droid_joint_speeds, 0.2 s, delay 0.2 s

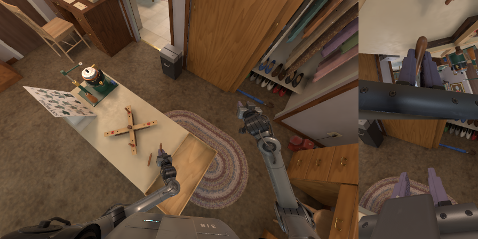R joints -1 33 -8 121 -12 -65 38, 552 -323 433, 79 -15 -59, -7 -99 15, 34. L joints -12 6 -58 78 76 -31 -3, 305 143 118, 63 41 -66, -19 91 38, 14. Torso joints 665. Base. Camera 216 4 1013, 36 2 -93, 7 -100 0

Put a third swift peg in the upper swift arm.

[0.00, 0.00, 0.00, 0.00, 0.00, 0.00, 0.00, 0.63, -0.27, 0.12, 0.47, 0.19, 0.04, 0.86, -0.88, 1.00, -0.001, 0.000, 0.000, 0.00]
